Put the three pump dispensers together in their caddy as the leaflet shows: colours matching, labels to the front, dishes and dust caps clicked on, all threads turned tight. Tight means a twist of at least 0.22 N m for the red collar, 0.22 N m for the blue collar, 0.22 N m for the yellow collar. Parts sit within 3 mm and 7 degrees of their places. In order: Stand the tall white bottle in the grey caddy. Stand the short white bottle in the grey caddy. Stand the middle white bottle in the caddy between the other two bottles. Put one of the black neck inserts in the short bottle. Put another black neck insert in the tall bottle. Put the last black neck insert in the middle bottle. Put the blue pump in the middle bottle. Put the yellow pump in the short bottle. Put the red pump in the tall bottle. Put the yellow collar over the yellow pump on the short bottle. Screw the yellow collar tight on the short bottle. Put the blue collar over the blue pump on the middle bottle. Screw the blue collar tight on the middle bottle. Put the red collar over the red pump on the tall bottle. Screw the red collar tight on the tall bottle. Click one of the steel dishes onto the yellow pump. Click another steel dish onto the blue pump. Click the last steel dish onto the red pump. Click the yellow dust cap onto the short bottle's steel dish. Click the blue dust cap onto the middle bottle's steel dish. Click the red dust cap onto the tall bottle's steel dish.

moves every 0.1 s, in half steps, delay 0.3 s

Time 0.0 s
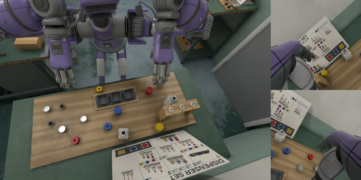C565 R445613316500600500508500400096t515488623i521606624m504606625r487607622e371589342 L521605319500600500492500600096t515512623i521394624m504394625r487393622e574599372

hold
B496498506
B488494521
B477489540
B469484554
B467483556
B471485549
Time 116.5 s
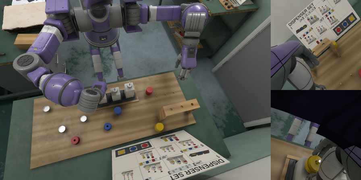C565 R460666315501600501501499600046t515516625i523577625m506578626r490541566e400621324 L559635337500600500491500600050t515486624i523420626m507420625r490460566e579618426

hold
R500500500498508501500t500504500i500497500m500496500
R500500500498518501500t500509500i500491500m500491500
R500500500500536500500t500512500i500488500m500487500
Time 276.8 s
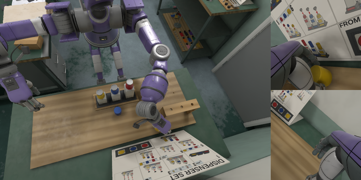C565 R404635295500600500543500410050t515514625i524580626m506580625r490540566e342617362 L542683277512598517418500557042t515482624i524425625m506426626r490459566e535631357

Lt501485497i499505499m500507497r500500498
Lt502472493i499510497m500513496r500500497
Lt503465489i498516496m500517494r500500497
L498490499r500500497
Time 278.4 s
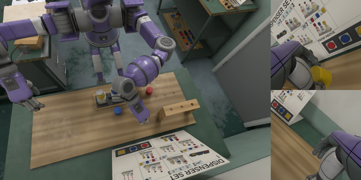C565 R404635295500600500543500410050t515514625i524580626m506580625r490540566e341617362 L510660288518598511443501582034t515479624i524430625m505430626r490458556e538621359

Re500502500 L402456557504542501500e483474495
L400460556502542501500e477472493
L398468558502538501500e471462494
L396478557501536502500e466456494
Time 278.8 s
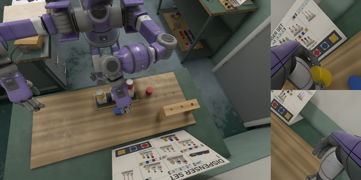C565 R404635295500600500543500410050t515514625i524580626m506580625r490540566e341617362 L491650298521598505470501595034t515479624i524430625m505430625r489457556e538617359

L400492556502534501500t502469490i498514496m500516494e459448497
L415508548502528501500t502466489i498516496m500517494e464464496
L437520536502518501500
L465522519501508502500t503466488
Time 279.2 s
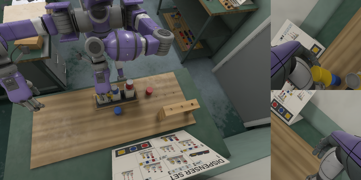C565 R404635295500600500543500410050t515514625i524580626m506580625r490540566e342617362 L470644310521598500497501600034t515479624i524430625m505430625r489457556e532609358

Lt502473492i498512497m501514495
L498504501t501476493i498511497m501513495
hold
Lt502475493m499513496
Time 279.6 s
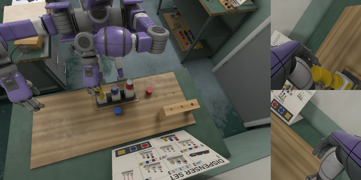C565 R404635295500600500543500410050t515514625i524580626m506580625r490540566e342617362 L459648316521598498508500600034t515479624i525430625m505430626r489457556e526605356

L502500499
L503502497499500502500
L504508495
L503516497499500502500
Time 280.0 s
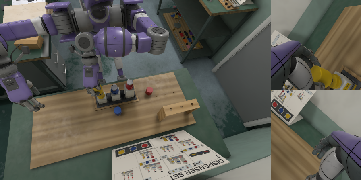C565 R404635295500600500543500410050t515514625i524580626m506580625r490540566e342617362 L459648316521598498508500600035t515480624i524430625m506430626r489457556e525606356

L502526501
L500534500
L500536500
L500532500
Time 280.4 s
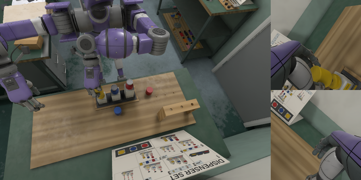C565 R404635295500600500543500410050t515514625i524580626m506580625r490540566e342617362 L459650316520598498508500600035t515480624i524430625m506429626r489457556e526607356

L500528500
L500524500
L500522500
L500520500
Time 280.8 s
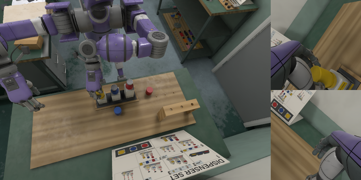C565 R404635295500600500543500410050t515514625i524580626m506580625r490540566e342617362 L459657316520598498508500600035t515480624i524430625m506429626r489457556e527611355

L502520501t504472492i498513497m500515495
L502518501t505468490i498514496m500516494
L502512501t505465489i497516496m500517494
L502504501t504465489i498515496
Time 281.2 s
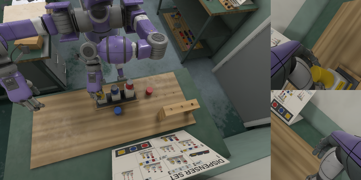C565 R404635296500600500543500410050t515514625i524580626m506580625r490540566e342617362 L459659316519598497508501600035t514480624i524431625m506430625r489457556e527613355

L502500501m500517494
hold
hold
Rt500498500i500501500m500502500 L500500500502498501500t502474493i498512497m499514495
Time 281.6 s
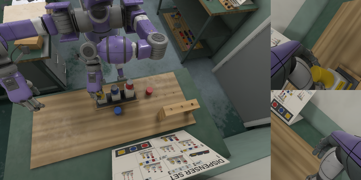C565 R404635295500600500543500410050t515514625i524580626m506580625r490540566e342617362 L459659316519598498508501600034t515479624i524430625m506430625r489457556e527613355

Rt500492500i500507500m500507500 L501500498502496501500t500491498i499504499m500505498
Ri500508500m500507500 Lt500501500i500499500m500499500
Rm500505500 Lt500501500i500499500m500499500
Lt500501500i500498500m500498500
Lt500501500i500498500m500498500
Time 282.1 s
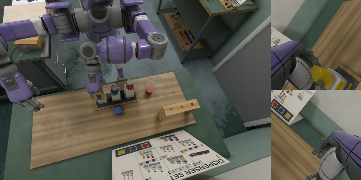C565 R404635295500600500543500410056t515512625i524582626m506582625r490540566e342617362 L459659316519598499507500600035t515480624i524430625m506430625r489457556e527613355

Lt500504500i500494500m500494500r500501502
R504502501 L500494500t500509500i500489500m500490500r500501505
R527504501500494500500 L500472500t500511500i500487500m500487500r501503506e501480504
R555510504500488500500 L506448502r501502506e504466509
R586518504500480500500 L533434508499500502500i499495500r500501505
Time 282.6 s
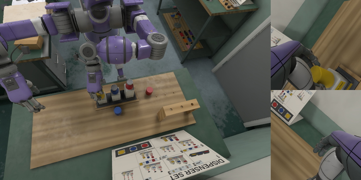C565 R404635295500600500543500410066t514507625i524588626m506587625r490540566e342617362 L459659316519598499507500600043t515484624i524426625m506425626r489457556e527613355

R605524505500476500500 L563430514499500504500t500501500
R617526507500472500500 L586432521500500506500r500500502
R617526507500472500500e554482445 L595440524502500507500
R613528506500472500500e557486446 L599454525502500507500
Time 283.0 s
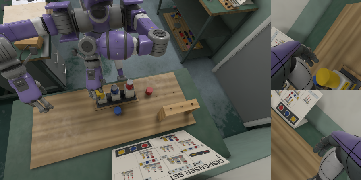C565 R414637296500600500549500413066t514507625i524588626m506587625r490540566e345616357 L462651316519598499507500600066t515494624i524413625m507413626r490460564e529608357

R615530506500472500500e566488444 L605462524500502506500
R615534506501472498500e570496445 L609486525500502506500
R611532505501474498500e573502448 L607512525502500507500
R611540505501476498500e579506450 L603536524502500507500
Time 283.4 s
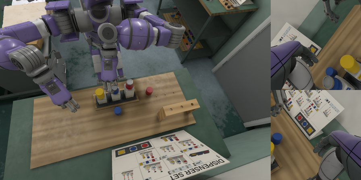C565 R437642297499600500565500424066t514507625i524588626m506587625r490540566e356613346 L480638321514599499507500600067t515494624i523413625m507413625r490460566e546606367

R609546505500476500500e577512456 L594556521503500505500
R605554505498476499500e583516459 L588570521500500506500
R596564505499478498500e577524466 L582580520500500506500
R572578504499480498500 L578582518502500507500e542546593
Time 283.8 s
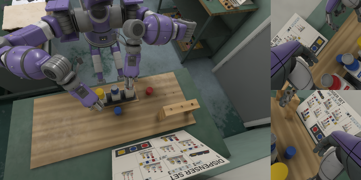C565 R461649298499600501578501438066t514507625i524588626m506587625r490540566e371613335 L501639326509600499508500600067t515494624i523413625m507413625r490460566e564612384

R548590501501482498500 L574582517502500507500e530534590
R521580500500488500500 L566582515500500506500e525534586
R508564500498492499500 L558584515500502506500e513528570
R500536500498496499500 L536574511e507524546
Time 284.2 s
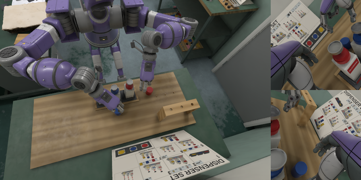C565 R480662299499600501587501452066t514507625i524588626m506587625r490540566e386617327 L519655330505600500508500600067t515494624i523413625m506413625r490460566e575623402

L515556504499500502500
L502532501
hold
L500500500
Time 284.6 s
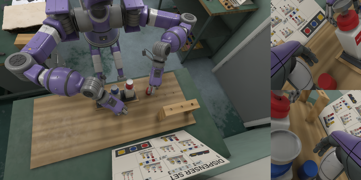C565 R483675299500600500591500458066t514507625i524588626m506587625r490540566e389623326 L530671333501600500509500600067t515494624i523413625m506413625r490460566e578629417

hold
R498502499t501502500i500499500m500497500
R498512499t501505500i500496500m500495500
R496524499m500495500
R496530499501498498500t500504500i500496500m500495500
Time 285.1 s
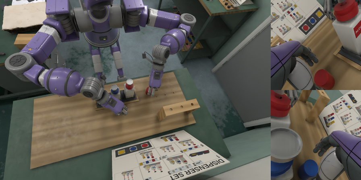C565 R483675299500600500591500458066t514507625i524588626m506587625r490540566e389623326 L530675333500600500509500600067t515494624i523413625m506413625r490460566e578630417

R499530498t500504500i500496500m500495500
R500522500500500500500i500495500m500495500
R500512500t500504500i500495500m500495500
R500506500t500504500i500495500m500495500
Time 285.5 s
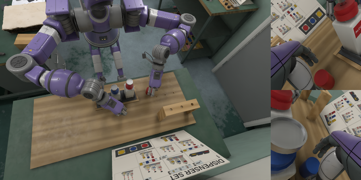C565 R483679299500600500591500458056t515511625i524584626m506581625r490540566e388626326 L530675333500600500508500600067t515494624i523413625m506413625r490460566e578630417

Rt500504500i500494500m500495500
Rt500504500i500494500m500495500
Rt500504500i500494500m500495500
Rt500505500i500494500m500494500
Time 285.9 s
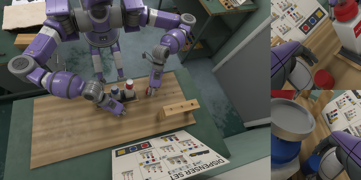C565 R483683299500600500591500458045t515516625i524577626m506575625r490540566e388627326 L530675333500600500509500600067t515494624i523413625m506413625r490460566e578630417

Rt500501499i499498499m500499499
Rt501514497i499493498m500494497r500500499
R500496500t502527493i498488497m499489496r500500497
R500476500t503536488i498483495m499484494
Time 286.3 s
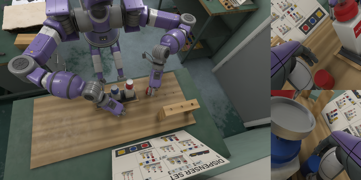C565 R483683299500600500591500458037t515518625i524571626m506570626r490540566e388627326 L530675333500600500509500600067t515494624i523413625m506413625r490460566e578630417

R499448502t503534489r500500497
R498422506i498482495m500483494r500500497
R499404510r500500497
R498394514r500500497e496448505
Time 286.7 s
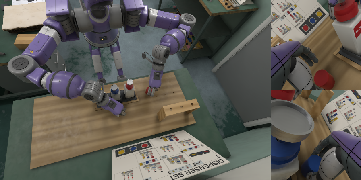C565 R483681299500600500591500458034t515521624i524570625m506570625r490540564e388627326 L530675333500600500509500600067t515494624i523413625m506413625r490460566e578630417

R497394518e495444509
R496392522t503534489r500501497e499442510
R496398528
R494402542
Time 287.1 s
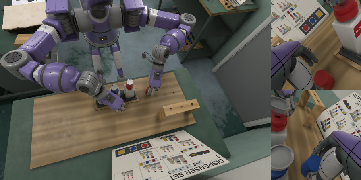C565 R482663301500600500591500458034t515521624i524570625m506569625r490540560e387619327 L530675333500600500509500600067t515494624i523413625m506413625r490460566e578630417

R491420560r500501499
R488454578
R487494582e475482514
R490526555r499502499
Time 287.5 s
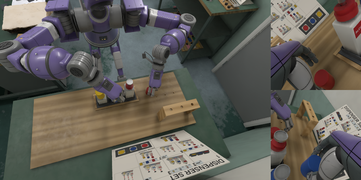C565 R481644305500600500591500458034t515521624i524570625m506569625r490541557e387608329 L530675333500600500509500600067t515494624i523413625m506413625r490460566e578630417

R496538522
R499530502
hold
hold
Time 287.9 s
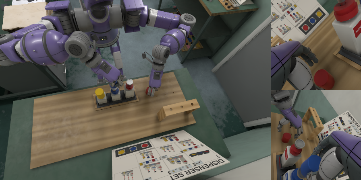C565 R479638321500600499591500458034t515521624i524570625m506569625r490542556e383604332 L530675333500600500509500600067t515494624i523413625m506413625r490460566e578630417

hold
R501504496
R502508492501500498500
R502516494
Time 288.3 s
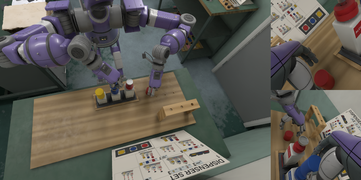C565 R479642322500600500591500458034t515521624i524570625m506569625r489544555e382606331 L530675333500600500508500600067t515494624i523413625m506413625r490460566e578630417

R501522498
R499530502
R500536500
R500536500
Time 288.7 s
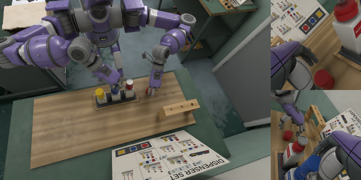C565 R479643321501600500591499458034t515521624i524570625m506569625r489544555e382607331 L530675333500600500509500600067t515494624i523413625m506413625r490460566e578630417

R500530500
R500524500
R500522500e500502500
R500520500
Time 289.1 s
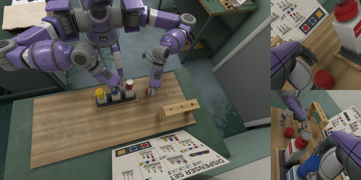C565 R479650321501600500591499458034t515521624i524570625m506569625r489544555e382610330 L530675333500600500509500600067t515494624i523413625m506413625r490460566e578630417

R500520500
R500520500
hold
R498508499
